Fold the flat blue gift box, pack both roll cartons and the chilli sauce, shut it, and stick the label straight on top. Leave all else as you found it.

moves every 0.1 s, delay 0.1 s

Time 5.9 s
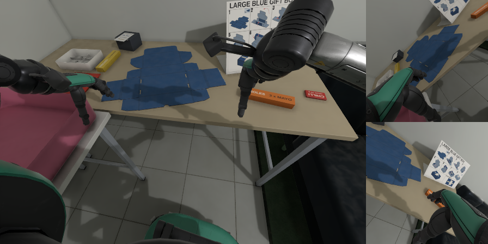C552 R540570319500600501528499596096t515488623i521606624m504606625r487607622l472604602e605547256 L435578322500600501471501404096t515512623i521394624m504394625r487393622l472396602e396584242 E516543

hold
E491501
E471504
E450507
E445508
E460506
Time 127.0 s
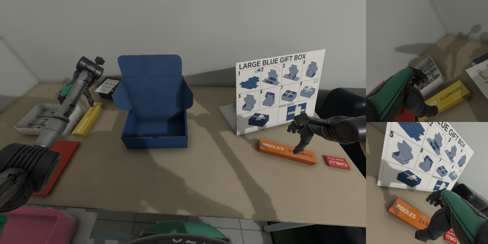C550 R601610318500600500530500595079t515500624i521594625m504594626r488595622l472595607e605590214 L390608365482598501598518492069t515495625i521412625m504411625r488411622l473410608e416579277 E503545

R503535500m500495500l500496502 L499535499
R502543499t500505500i500495500r500496500 L500544498500500499500
R501538499t500505500i500495500m500495500r500496500l500494501 L501540499
R500529499t500505500i500495500m500495500r500496500l500493501 L500532499
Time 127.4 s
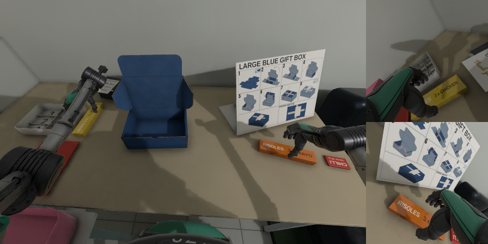C550 R602623318500600501530499595069t515505624i521589625m504589626r488590622l472591608e602592210 L390621364483599501598517492069t515495624i521412625m504411625r488411622l473410608e419582275 E503545

R500518499t500505500i500495500m500495500r500496500l500494500 L500523500
R500509499t500505500i500495500m500495500r500496500l500495500 L500512500
Rt500505500i500495500m500495500r500495500l500495500
Rt500504500i500495500m500495500r500495500l500495500
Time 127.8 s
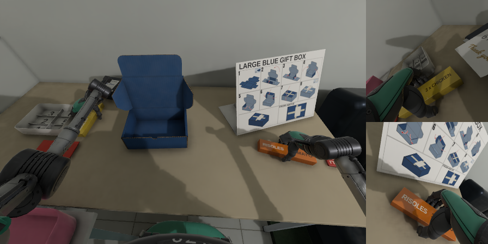C550 R602630318500600501530499595057t515511624i521582625m504583626r488585622l472583609e600593209 L390629365484599502598517492068t515495624i521412625m504411625r488411622l473410608e420583276 E503545

Rt500504500i500495500m500495500r500495500l500495500
Rt500504500i500495500m500495500r500495500l500495500
Rt500504500i500495500m500495500r500495500l500495500 Lt500501500
R500499500t500504500i500495500m500494500r500495500l500495500
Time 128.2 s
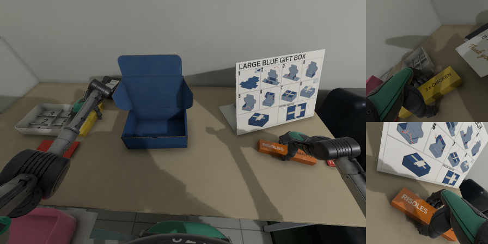C550 R602630318500600501531499595047t515515624i521577625m504577626r488579622l472576609e600593209 L390629365484599502598516492068t515494624i521412625m504411625r488411622l473410608e420583275 E503545

Rt500499500i500501500m500498500r500495500l500499500
Rt500507499i500497499m500499499r500493500 Lt500502500
Rt501515498i500494499m500498499l501500500
Rt501521496i500490498m500496498r500497499l500499500
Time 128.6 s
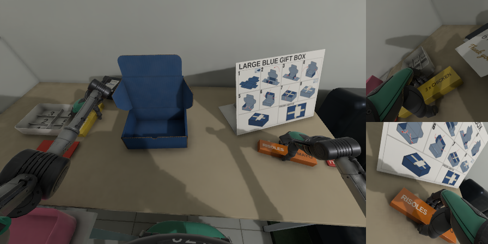C550 R602630318500600501531499595045t515515624i521575625m504575625r488574622l472574609e600593209 L390629365484599502598516492068t515494624i521412625m504411625r488411622l473410608e420583275 E503545

Rm500496499r500496499
Rt500520497i500489499m500494499 L499502499t500496500i500506500m500505500r500505500l500508501
Rr500497499l500499500 L499501499
L498500500t500495500i500506500m500505500r500505500l500507501
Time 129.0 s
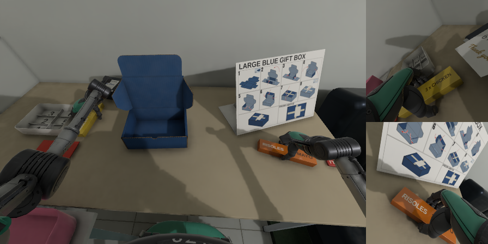C550 R602630318500600501531499595043t516517624i521575625m504575625r487574622l472574609e600593209 L390629365484599502598516492065t515494624i521414625m504413625r488413622l473414609e420583275 E503545

L498500500t500495500i500505500m500505500r500505500l500505500
R500499500 Lt500495500i500505500m500505500r500505500l500505500
Lt500495500i500505500m500505500r500505500
Lt500495500i500505500m500505500r500505500l500505500
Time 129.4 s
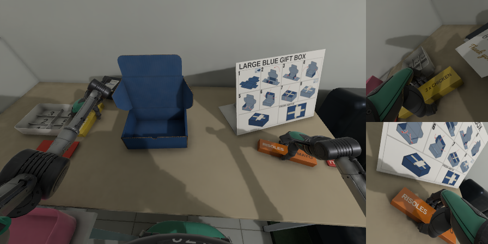C550 R602629318500600501531499595043t516517625i521574626m504574626r487574622l472573609e600593209 L389629364484599501598516492054t515489624i521421625m504420625r488419622l473421609e420583275 E503545

Lt500496500i500499500m500505500r500505500l500505500
Lt500496500m500505500r500505500l500505500
Lt500501500m500505500r500501500l500505500
Rt499520496i499490498l500499500 Lt500494500i500505500m500501500r500501500l500501500
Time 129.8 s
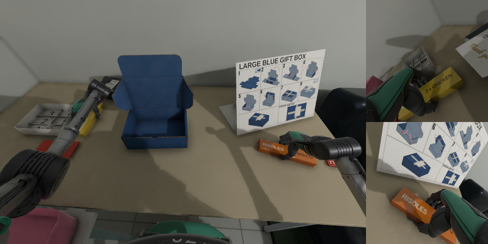C550 R602629318500600501531499595043t516517625i521574626m504574626r487574622l472573609e600593209 L389629364483599501598517492048t515486624i521421625m504424626r488424622l473427609e420583275 E503545

Lt501486498i500509499m500502499r500502499l500499500
Lt501479497i500512499m500503499r500503499
Li500508499
Lt501480496i500510498m500507498l500502500
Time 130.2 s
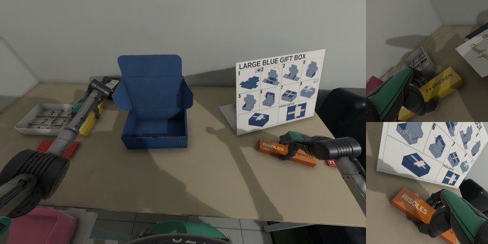C550 R602629318500600501531499595043t515517625i521574626m504574626r487574622l472573609e600593209 L389629364483599501598517492044t515483624i521425625m504424625r488424622l473427609e420583275 E503545

hold
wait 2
L500499500e494497500
Rt498519496 Le488493501
L500499500e485489501
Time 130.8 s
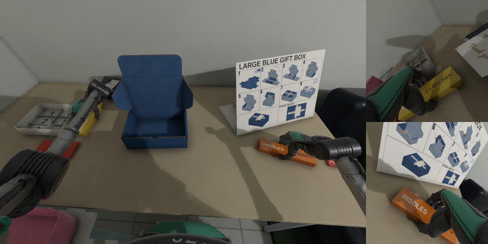C550 R602629317500600501531499595043t515517625i521574626m504574625r487574622l472573609e600593209 L389629364483599501598517492043t516483624i521425625m504425625r488424621l473429609e417581275 E503545

Le485487502
Le486486502
L500499500500501500500e487486503
Le489486503
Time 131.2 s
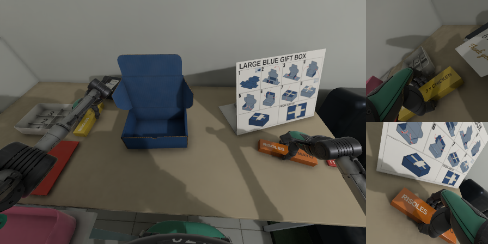C550 R602629317500600501531499595043t515517624i521574626m504574625r487574622l472573609e600593209 L389629364483599501598517492043t516483624i521425625m504425625r488424621l473429609e412576276 E503545

Lt499481497
hold
hold
L501496498
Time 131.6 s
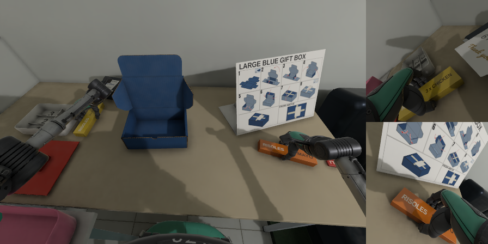C550 R602630318500600501531499595043t515517624i520574626m504574625r487574622l472573609e600593209 L389629364483599502598517492043t516483625i521425625m504425625r488424621l473429609e410574277 E503545

L503481493
L506465485
L510457471500505499500e466493475
L514460458500511499500e457490463
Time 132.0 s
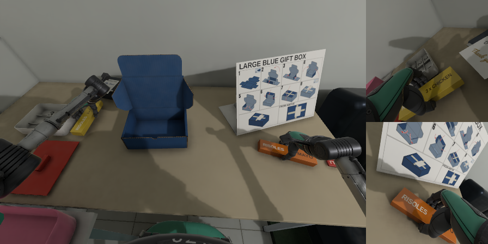C550 R602630317500600501531499595043t515517624i521574626m504574625r487574622l472573609e600593209 L391620360483599502598517491043t515483625i521425625m504425625r488424621l473429609e402573271 E503545

L516467448500517500500e453484454
L519473444499521500500
L521477443499524500500
L525477445499525500500
